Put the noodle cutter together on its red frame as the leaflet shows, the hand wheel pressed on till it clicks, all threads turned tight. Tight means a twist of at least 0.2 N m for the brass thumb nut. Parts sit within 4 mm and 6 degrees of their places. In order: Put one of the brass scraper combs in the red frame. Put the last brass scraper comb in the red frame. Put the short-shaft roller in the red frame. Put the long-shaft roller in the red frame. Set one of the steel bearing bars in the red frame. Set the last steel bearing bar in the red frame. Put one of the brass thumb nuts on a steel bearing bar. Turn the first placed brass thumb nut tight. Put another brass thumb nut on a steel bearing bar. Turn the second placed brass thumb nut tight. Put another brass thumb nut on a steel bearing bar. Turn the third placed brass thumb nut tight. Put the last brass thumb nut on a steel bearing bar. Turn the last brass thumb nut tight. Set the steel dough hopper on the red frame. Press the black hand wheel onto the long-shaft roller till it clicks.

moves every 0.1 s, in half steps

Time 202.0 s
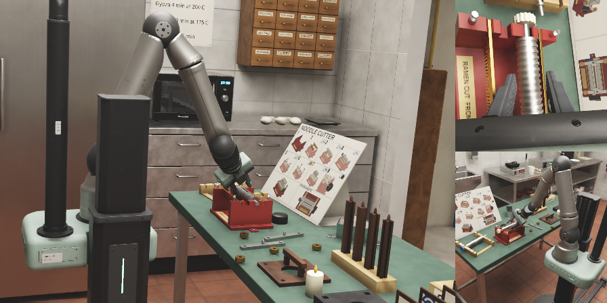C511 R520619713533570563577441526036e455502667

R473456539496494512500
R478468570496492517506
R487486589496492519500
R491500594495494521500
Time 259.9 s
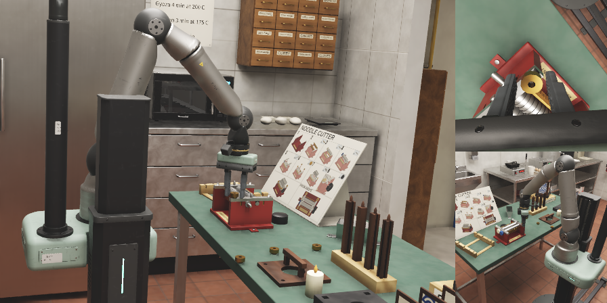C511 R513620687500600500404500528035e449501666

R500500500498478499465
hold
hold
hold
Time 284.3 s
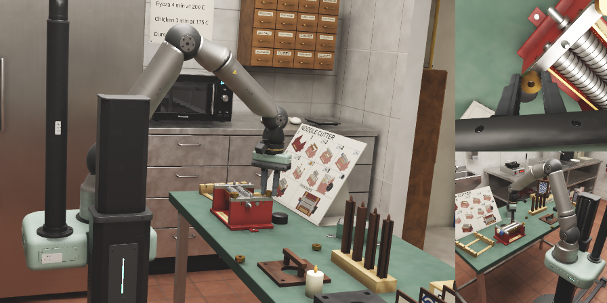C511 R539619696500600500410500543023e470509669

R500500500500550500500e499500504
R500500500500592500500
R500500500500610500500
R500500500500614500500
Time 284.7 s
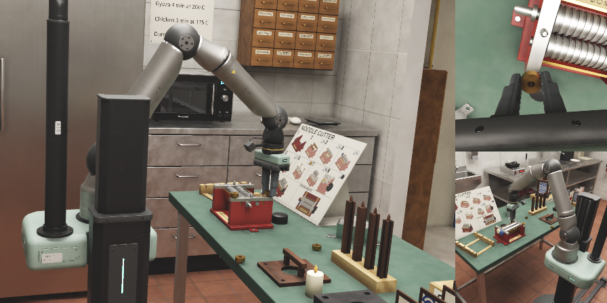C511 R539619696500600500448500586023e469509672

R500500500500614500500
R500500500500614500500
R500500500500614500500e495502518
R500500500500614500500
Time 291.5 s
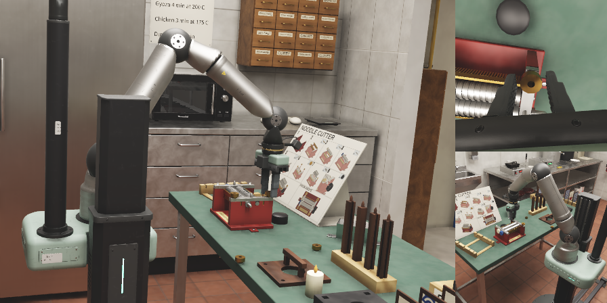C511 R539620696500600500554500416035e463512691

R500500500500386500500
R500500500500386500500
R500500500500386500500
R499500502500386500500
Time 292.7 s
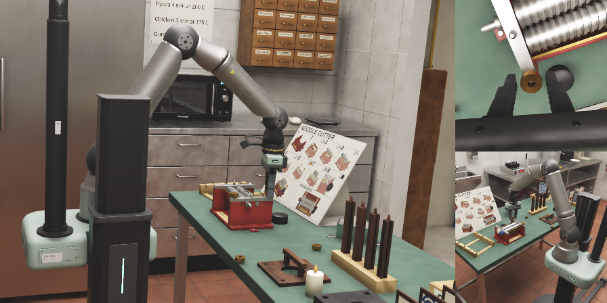C511 R540620696500600500482500598035e468509675

R500500500500388500500
R501500498500386500500
R500500500500394500500
R500500500500434500500
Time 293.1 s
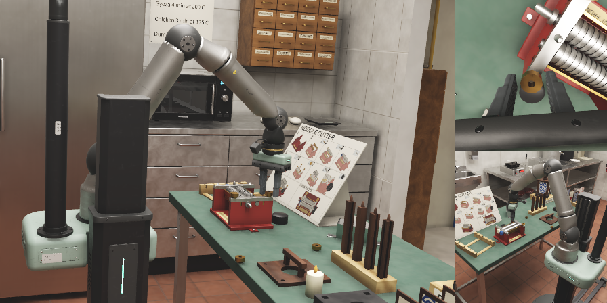C511 R540620696500600500414500551035e470510669

R500500500500478500465
hold
hold
hold
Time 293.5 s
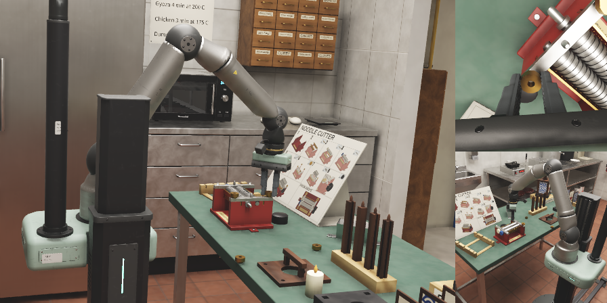C511 R539620696500600500409500543023e470510669

R500500500500508500500
R500500500500550500500
R500500500500592500500
R500500500500610500500
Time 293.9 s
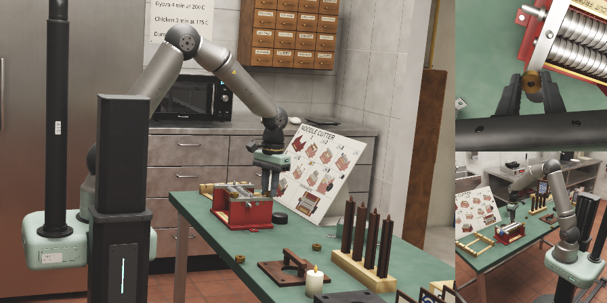C511 R540620696500600500439500579023e469509671

R500500500500614500500e495500518
R500500500500614500500
R500500500500614500500
R500500500500614500500
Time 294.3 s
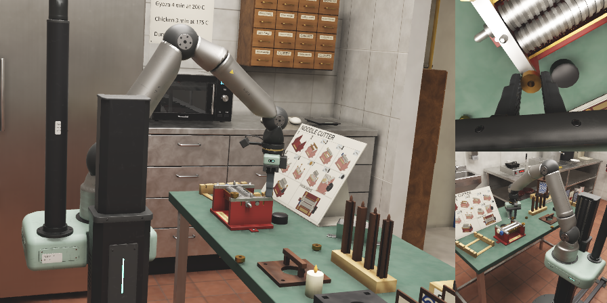C511 R540620696500600500512500599023e468510676

R500500500500614500500
R500500500500614500500
R500500500500614500500e494502520
R500500500500614500500
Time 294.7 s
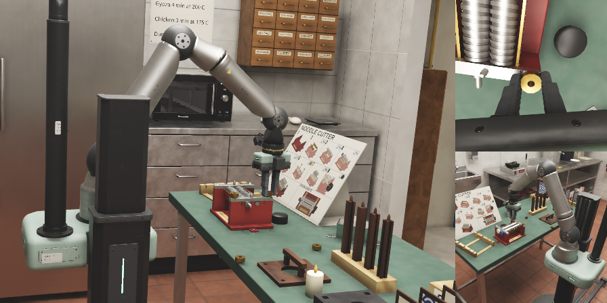C511 R539620696500600500590500544023e466510681

R500500500500614500500
R500500500500614500500
R500500500500614500500
R500500500500614500500e493506524
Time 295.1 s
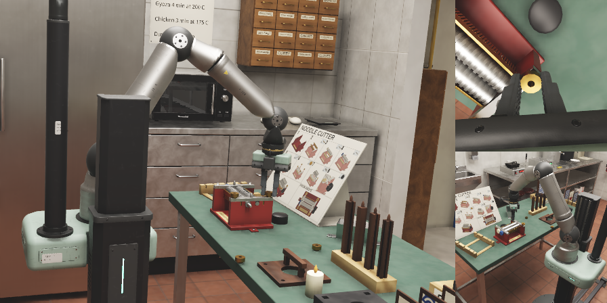C511 R539620696500600500591500459023e465511688

R500500500500614500500
R500500500500614500500
R500500500500606500500
R500500500500566500500
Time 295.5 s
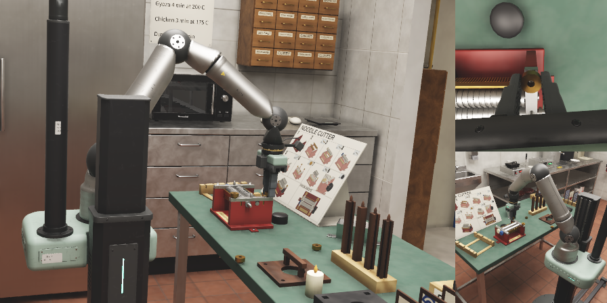C511 R539620696500600500534500406023e463513694

hold
hold
R500500500500500500500
R500500500500492500512
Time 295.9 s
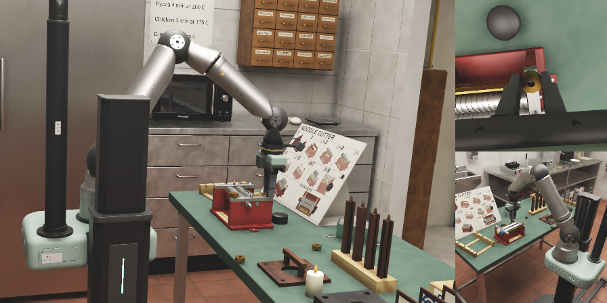C511 R539620696500600500531500405026e463513695

R500500500500452500500
R500500500500408500500e509490470
R501500498500388500500
R500500500500386500500
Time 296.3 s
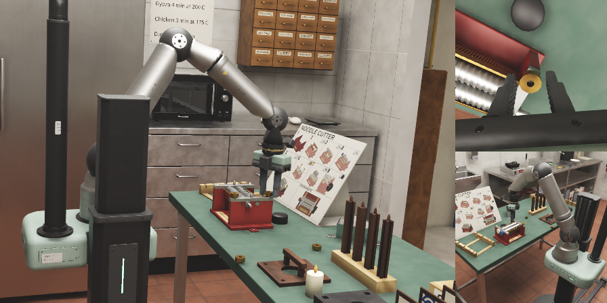C511 R539620696500600500578500438035e464512690

R499500502500386500500
R500500500500386500500
R501500498500386500500e510494468
R500500500500386500500
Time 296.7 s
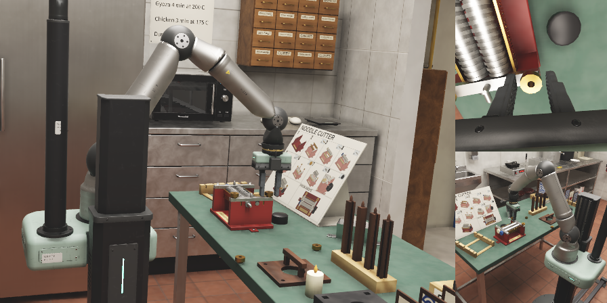C511 R540620696500600500595500531035e466510684

R500500500500386500500
R499500502500386500500
R500500500500386500500
R500500500500386500500
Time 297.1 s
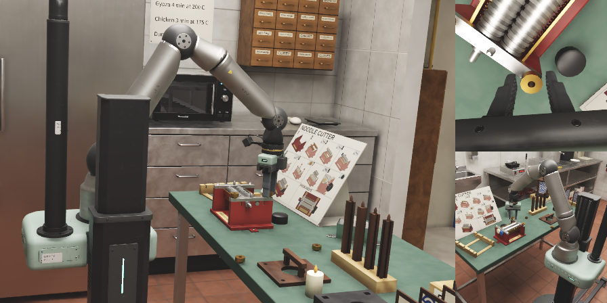C511 R539620696501600500546500589035e467510678

R500500500500386500500e510500471
R500500500500386500500
R501500498500386500500
R500500500499386502500
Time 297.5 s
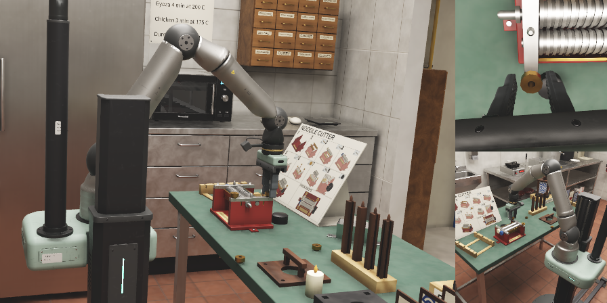C511 R540620696500600500451500587035e469509672

R500500500499388502500
R500500500500396500500
R500500500500434500500
R500500500500478500465
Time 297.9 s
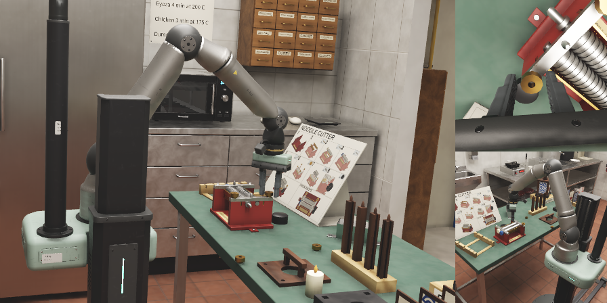C511 R540620696500600500410500543035e470510669

hold
R500500500
hold
R500500500500508500500
R500500500500546500500
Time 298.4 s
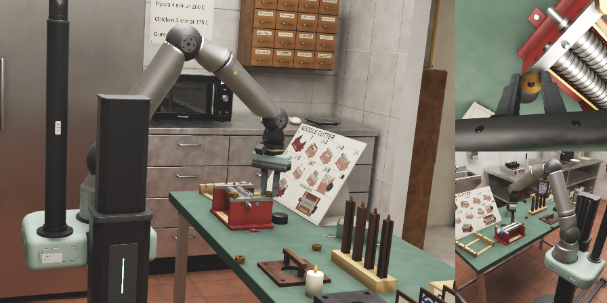C511 R539620696500600500410500543023e470510669

R500500500500588500500e495498511
R500500500500606500500
R500500500500610500500
R500500500500610500500
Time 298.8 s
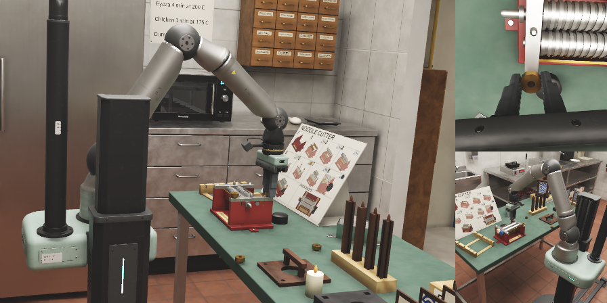C511 R539620696500600500465500594023e469509673

R500500500500608500500
R500500500500610500500
R500500500500610500500
R500500500500610500500e495502518
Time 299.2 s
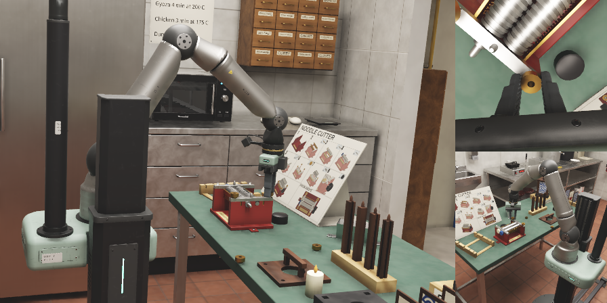C511 R539620696500600500538500593023e467510679

R500500500500608500500
R500500500500608500500
R500500500500606500500
R500500500500590500500
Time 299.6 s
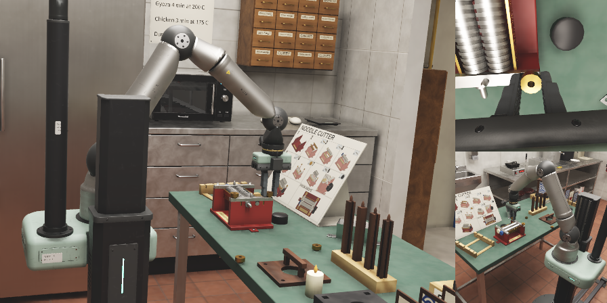C511 R539620696500600500594500534023e466510684

R500500500500572500500
R500500500500564500500
R500500500500562500500e498502511
R500500500500562500500
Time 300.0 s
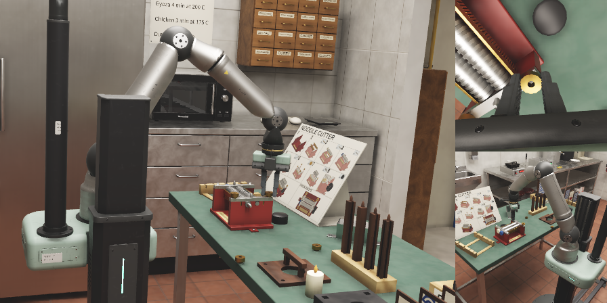C511 R539620696500600500597500474023e465511687

R500500500500564500500
R500500500500566500500
R500500500500560500500
R500500500500538500500
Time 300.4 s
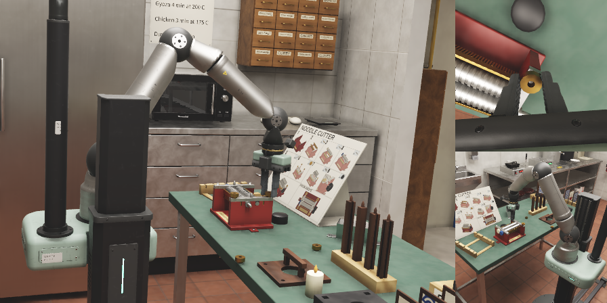C511 R539620696500600500574500433025e464512691

hold
hold
R500500500499502502511
hold
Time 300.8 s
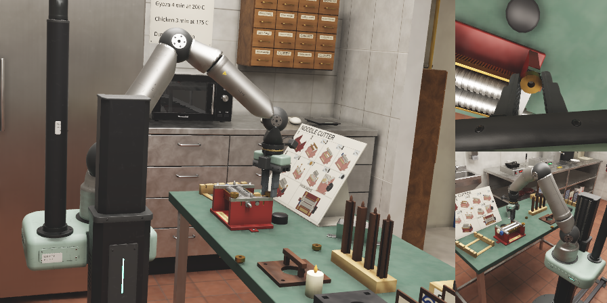C511 R540620696500600500570500429025e464512691

R500500500500500500500
hold
hold
R500488500
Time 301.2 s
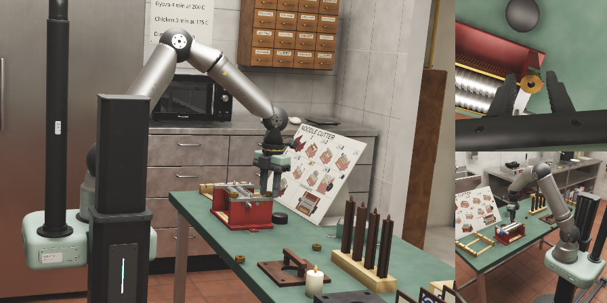C511 R540620696500600500570500429036e464512691

R501474498500498500500
R502460494500488500500
R508454488500472500504
R518468474500446500500
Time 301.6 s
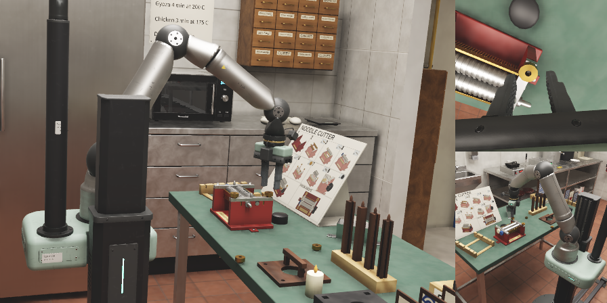C511 R540612695500600500577500437038e461510688

R526490459500424500500
R533508452500410500500e531504466
R532520449500400500500e538508463
R535526446500398500500e538512466
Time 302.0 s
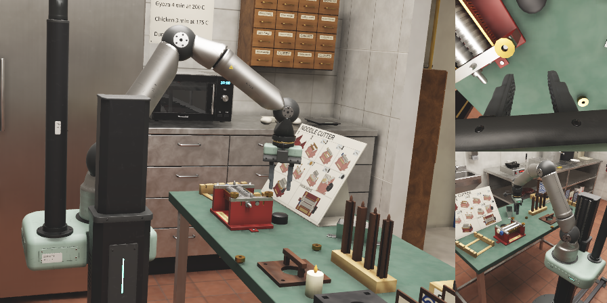C511 R547613685500600500600500498040e468511681

R534528448500398500500e540514467
R535528449500398500500e539514464
R535526449501398498500e537516460
R534526448500398500500e536518459
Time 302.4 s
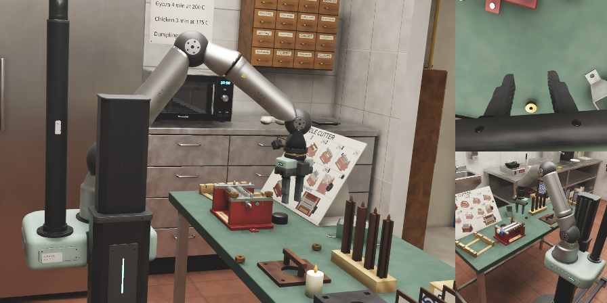C511 R555619673500600500572500570040e477514673

R534526448498398499500e537520457
R534528448500398500500
R534528448500400500500
R534528448501398498500
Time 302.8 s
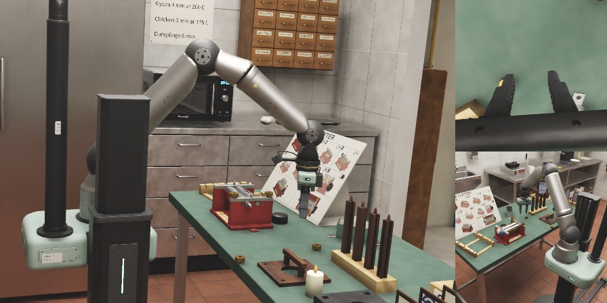C511 R561624663500600500511500599040e485519663

R534528448500398500500
R531530451500406500500
R528534459500418500500
R518530471500442500500
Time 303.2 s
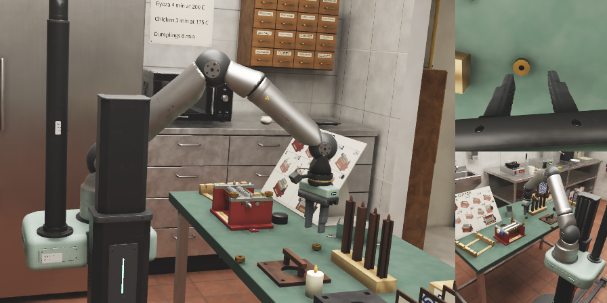C511 R569632651500600500435499576040e492526653

R510524485501468498500
R503514495499488497500
hold
R500500500
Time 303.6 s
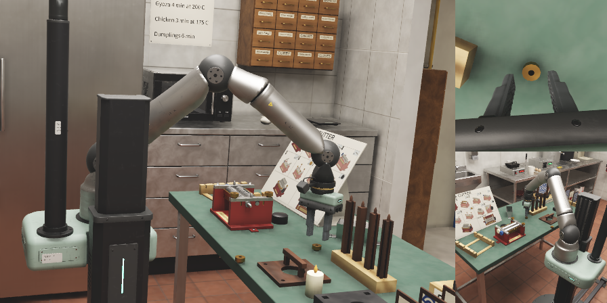C511 R570635649500600500425500566040e494528650

hold
R500502500
R500510500
R502520501
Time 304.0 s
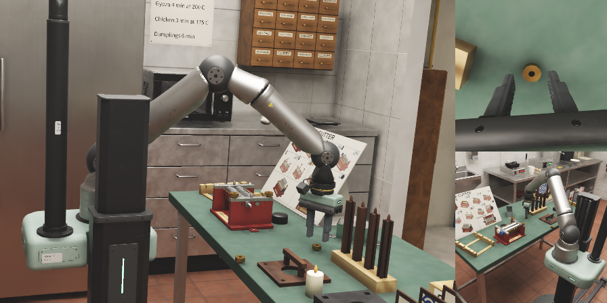C511 R570636649501600500425500566040e494528650

R501530503
R501534503499498502500e515518493
R500528500e512514494
R501518498500500500500
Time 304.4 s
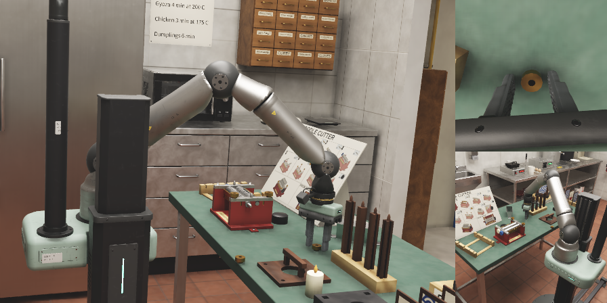C511 R571643649500600500425500566040e497532650

hold
R500502500
R500500500500500500460
hold
